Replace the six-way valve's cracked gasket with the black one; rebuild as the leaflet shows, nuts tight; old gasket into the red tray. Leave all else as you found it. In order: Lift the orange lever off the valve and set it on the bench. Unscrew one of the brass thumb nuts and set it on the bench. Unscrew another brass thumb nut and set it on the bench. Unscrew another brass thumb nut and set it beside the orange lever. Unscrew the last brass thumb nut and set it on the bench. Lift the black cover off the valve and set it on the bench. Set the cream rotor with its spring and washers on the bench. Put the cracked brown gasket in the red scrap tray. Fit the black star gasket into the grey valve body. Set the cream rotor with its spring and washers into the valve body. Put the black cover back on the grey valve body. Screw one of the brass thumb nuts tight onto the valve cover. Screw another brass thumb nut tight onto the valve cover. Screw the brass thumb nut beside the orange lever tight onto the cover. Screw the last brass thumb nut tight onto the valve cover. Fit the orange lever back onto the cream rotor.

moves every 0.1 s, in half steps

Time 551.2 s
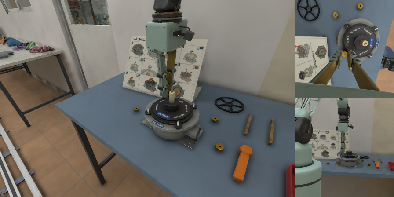C533 R515569373500600500441500419022e458387336

R500498500500420500500
R500498500500420500500
R500498500500422500500
R498498499500422500500
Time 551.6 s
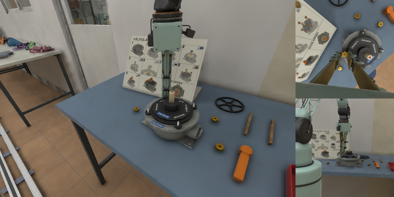C533 R515569373500600500497500400022e458387336

R498496499500420500500
R498496499498420499500
R498496499498420499500
R498496499500422500500
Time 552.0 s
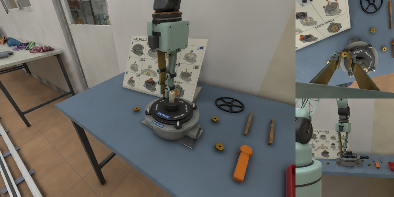C533 R514569373500600500555500417022e458387336

R498496499499422502500
R498496499498422499500
R498496499500420500500
R498496499500420500500
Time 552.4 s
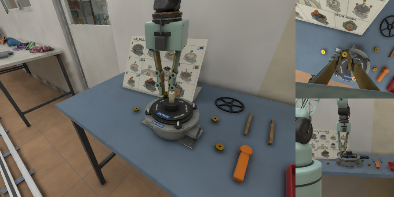C533 R514569373500600501593500463022e458387336

R500496500498422499500
R500496500498420499500
R500496500500420500500
R500496500500422500500
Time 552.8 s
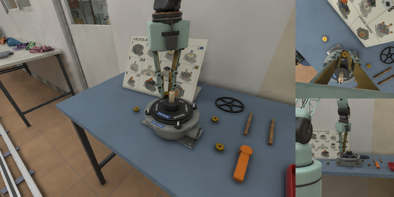C533 R514569373500600500597500523022e458387336

R500496500498422499500
R500494500500420500500
R500494500500420500500
R500494500500420500500
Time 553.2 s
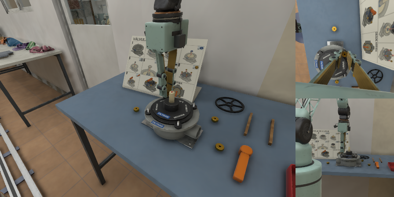C533 R514569373500600500567500574022e458387336

R500494500498422499500
R500494500500422500500
R500494500500422500500
R500494500500420500500
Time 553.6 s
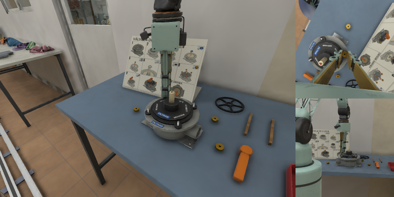C533 R514569373500600500513500599022e458387336

R500494500500420500500
R500494500500432500500
R500494500500450500500
R500494500500470500500
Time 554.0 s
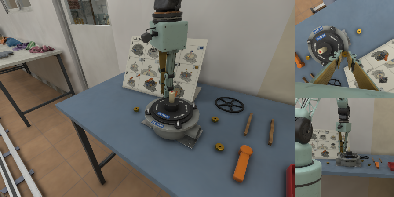C533 R514569373500600500467500595022e458387336

hold
hold
hold
R500494500500500500513
hold
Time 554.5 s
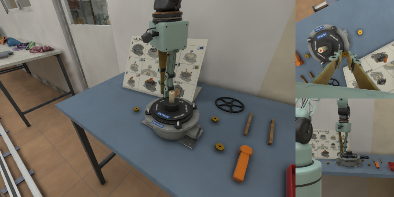C533 R514569373500600500465500594022e458387336

hold
hold
hold
hold
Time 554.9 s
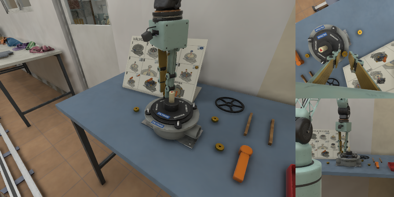C533 R515568373500600500465500594035e457387336

R498500499500508500500
R500500500500522500500
R500500500500540500500
R500500500500562500500
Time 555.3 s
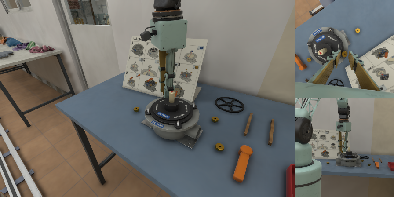C533 R514568373500600500481500598035e457387336

R500500500500576500500
R500500500500578500500
R500502500500578500500
R500502500500580500500
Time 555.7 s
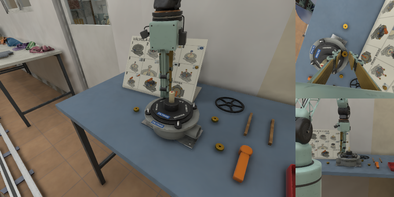C533 R514568373500600500539500592035e457387336

R500500500500580500500
R500500500500578500500
R500500500500578500500
R500500500500580500500
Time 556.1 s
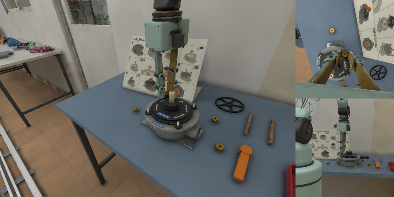C533 R514568373500600500585500553035e457387336

R500500500500580500500
R500500500500578500500
R500500500500578500500
R500500500500578500500
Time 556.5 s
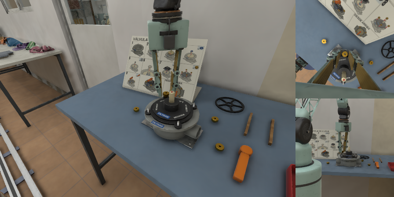C533 R514568373500600500600500495035e457387336

R500500500500580500500
R500500500500580500500
R500500500500578500500
R500500500500578500500
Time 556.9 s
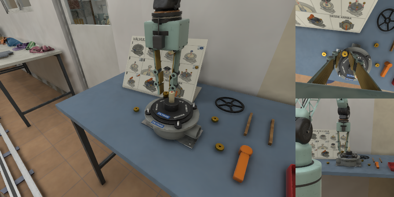C533 R514568373500600500579500439035e457387336

R500500500500580500500
R500500500500580500500
R500500500500578500500
R500502500500578500500
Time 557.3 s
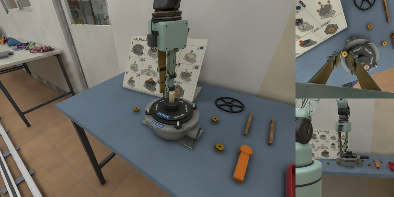C533 R514568373500600500530500405035e457387336

R500502500502578501500
R502500501502578501500
R500500500500580500500
R499500502500580500500
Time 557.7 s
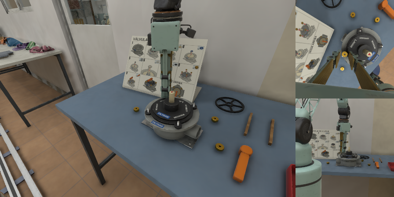C533 R514568373500600500470500405035e457387336

R500500500500578500500
R500500500500578500500
R500500500500580500500
R500500500500580500500
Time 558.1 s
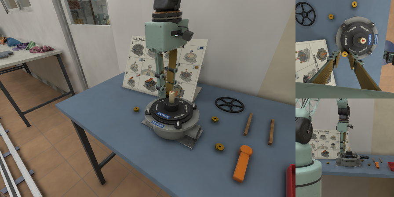C533 R514569373500600500421500439035e457387336

R500500500500578500500
R500500500500578500500
R500500500500578500500
R500500500500578500500
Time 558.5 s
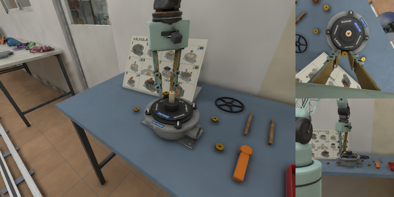C533 R514568373500600500400500495035e457387336

R500502500500576500500
R500502500500560500500
R500500500500540500477
R500500500500520500500
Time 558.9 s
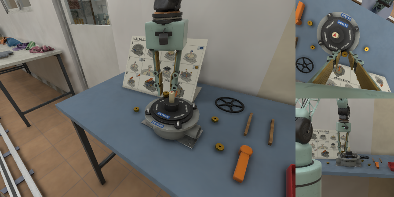C533 R514569373500600500408500540035e458387336

hold
R500500500
hold
hold
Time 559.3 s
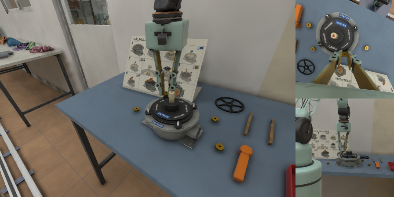C533 R514569373500600500409500542022e458387336

R500498500500498500500
R500498500500486500500
R500498500500470500500
R500498500500448500500
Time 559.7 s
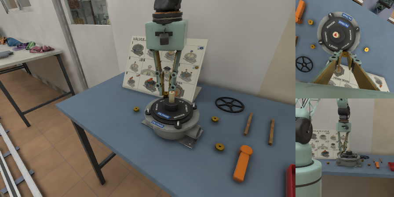C533 R514569373500600500405500531022e458387336

R500498500500430500500
R500498500500422500500
R500498500500420500500
R500498500500420500500
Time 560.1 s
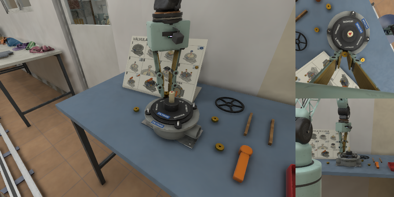C533 R514569373500600500403500475022e458387336

R500498500500422500500
R500498500500422500500
R500498500500420500500
R500498500500420500500
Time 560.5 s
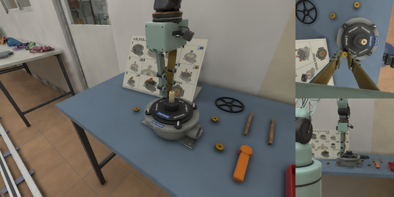C533 R515569373500600500435500424022e458387336

R500498500500422500500
R500496500500422500500
R498496499500422500500
R498496499500420500500
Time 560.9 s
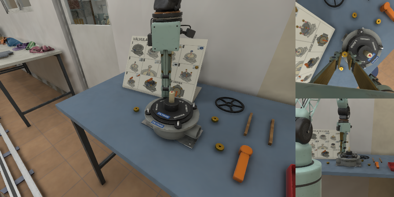C533 R515569373500600500490500401022e458387336

R500496500500420500500
R500496500500420500500
R498496499500422500500
R498496499500422500500
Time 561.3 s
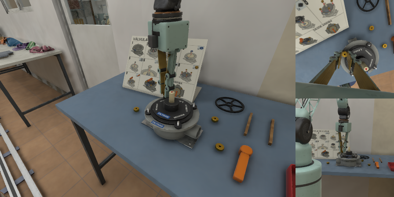C533 R514569373500600500549500413022e458387336

R498496499500420500500
R500496500500420500500
R500496500500422500500
R500496500500422500500
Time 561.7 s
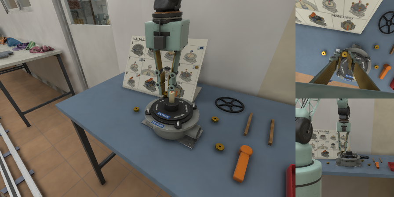C533 R514569373500600500590500456022e458387336

R498496499500422500500
R500496500500420500500
R500494500500420500500
R500494500498420499500
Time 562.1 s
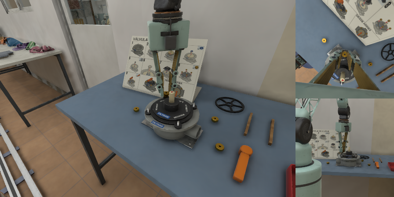C533 R514569373500600500599500515022e458387336

R500494500500422500500
R500494500500422500500
R500494500500420500500
R500494500500420500500
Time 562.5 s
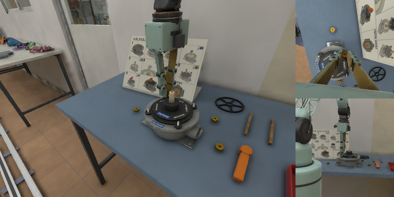C533 R514569373500600500572500569022e458387336

R500494500500422500500
R500494500501422498500
R500494500500420500500
R500494500500420500500
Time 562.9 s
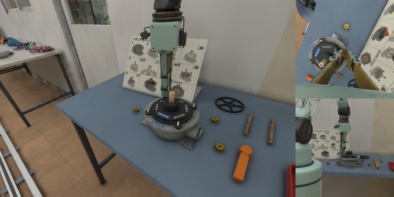C533 R514569373500600500520500598022e458387336

R500494500500422500500
R500494500501432498500
R500494500501450498500
R500494500500470500500
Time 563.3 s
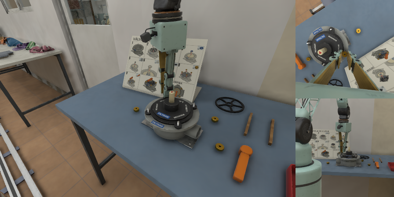C533 R514569373500600500470500595022e457387336

hold
R500494500500498500500
hold
hold
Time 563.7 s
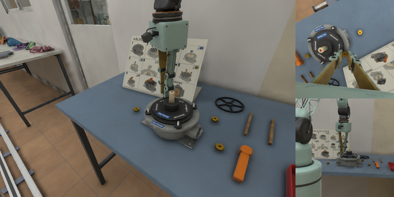C533 R514569373500600500465500594022e458387336

R500494500500500500513
hold
hold
hold
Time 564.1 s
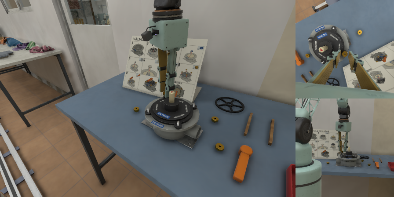C533 R515568373500600500465500594035e457387336

R498502499500508500500
R498500499500522500500
R500500500500542500500
R500500500500562500500
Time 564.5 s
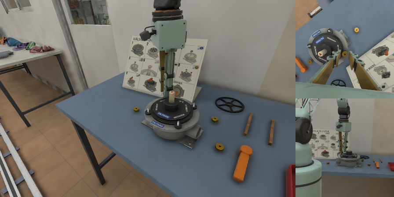C533 R514568373500600500488500599035e457387336

R500500500500576500500
R500500500500580500500
R500502500500580500500
R500502500500578500500
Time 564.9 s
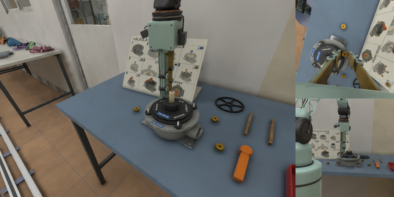C533 R514568373500600500547500588035e457387336

R500500500500580500500
R500500500500580500500
R500500500500578500500
R500500500500578500500
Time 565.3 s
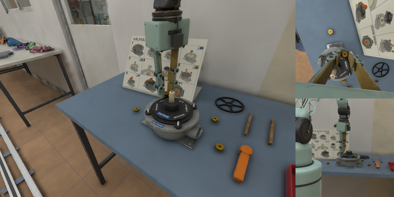C533 R514568373500600500589500546035e457387336

R500500500500580500500
R500500500500580500500
R500500500500580500500
R500500500500580500500
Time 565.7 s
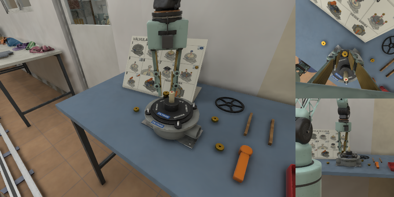C533 R514568373500600500599500486035e457387336

R500500500500580500500
R500500500500580500500
R500500500500578500500
R500500500500580500500
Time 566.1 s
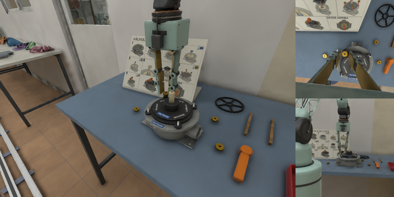C533 R514568373500600500573500432035e457387336

R502502501500580500500
R500502500500578500500
R499500502500580500500
R500500500500580500500
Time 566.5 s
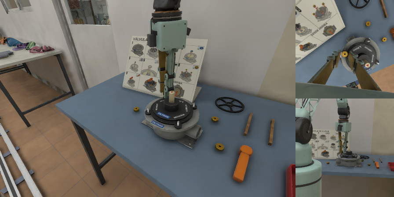C533 R514568373500600500520500402035e457387336

R500500500500578500500
R500500500502578501500
R500500500502580501500
R500500500500580500500
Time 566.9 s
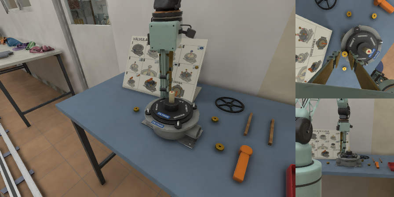C533 R514568373500600500460500408035e457387336

R500500500500580500500
R500500500500580500500
R500502500500578500500
R500502500500570500500
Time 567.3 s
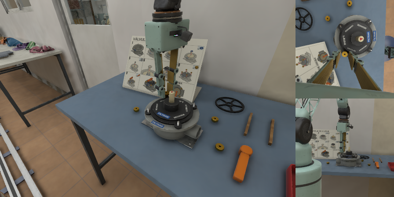C533 R514569373500600500415500447035e457387336

R500500500500552500500
R500500500500532500477
hold
R500500500500502500500
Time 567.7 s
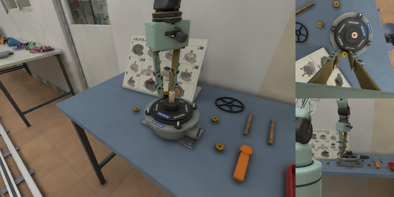C533 R514568373500600500406500465029e457387336

hold
hold
hold
R500500500500494500500
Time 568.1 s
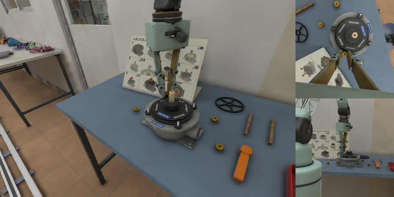C533 R514569373500600500406500465022e458387336

R500500500500480500500
R500498500500460500500
R500498500500438500500
R500498500500426500500
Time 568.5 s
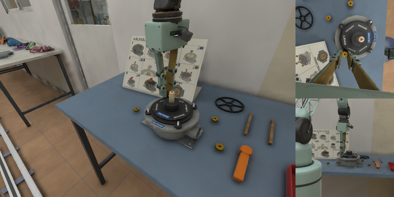C533 R514568373500600500425500434022e458387336

R500498500500422500500
R500498500500420500500
R500498500500420500500
R500498500500420500500
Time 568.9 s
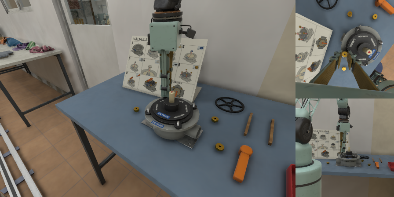C533 R514568373500600500477500403022e458387336

R500498500500420500500
R500498500500420500500
R500498500500420500500
R500496500500422500500
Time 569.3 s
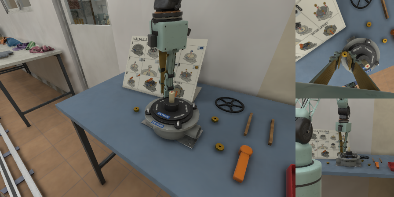C533 R514568373500600500537500407022e458387336

R500496500500422500500
R500496500500420500500
R500496500500420500500
R500496500500420500500
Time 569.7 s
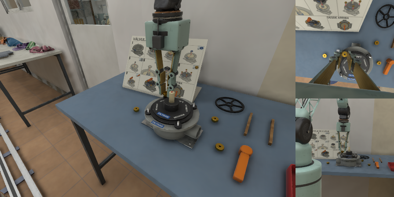C533 R514568373500600500584500445022e458387336

R500496500500420500500
R500496500500420500500
R500496500500420500500
R500496500500420500500
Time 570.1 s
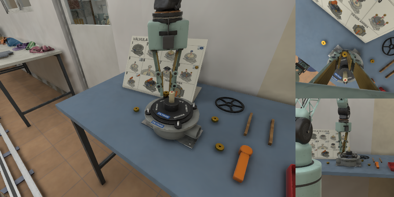C533 R514568373500600500600500503022e458387336

R500496500500422500500
R500494500500422500500
R500494500500420500500
R500494500500420500500
